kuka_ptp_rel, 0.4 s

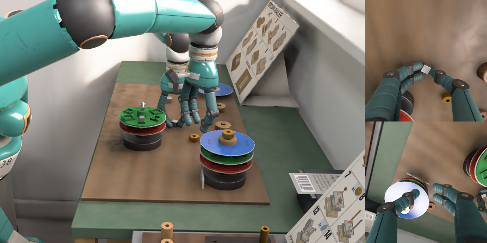R joints 147 32 -108 68 -52 79 111, 559 30 138, 0 0 -100, -60 80 -1, 26, tips 0 -22 146, 12 21 147, -12 21 146. L joints 113 82 -83 111 -82 80 54, 492 260 26, 0 -1 -100, 100 1 0, 11, tips 0 14 146, 12 -15 147, -12 -14 147. Torso joints 353. Base. Camera 571 -882 567, -5 90 -43, 100 7 5

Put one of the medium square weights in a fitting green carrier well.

R: GRIP(25.4)
L: PTP_REL {A1 0.36, A2 0.14, A3 0.25, A4 0.00, A5 0.37, A6 0.49, A7 -0.05}
L: GRIP(0.0)
L: SET_thumb({thumb_x 0.0, thumb_y -5.9, thumb_z -2.9})
L: SET_index({index_x 0.0, index_y 4.6, index_z -1.7})
L: SET_middle({middle_x 0.0, middle_y 5.4, middle_z -2.6})
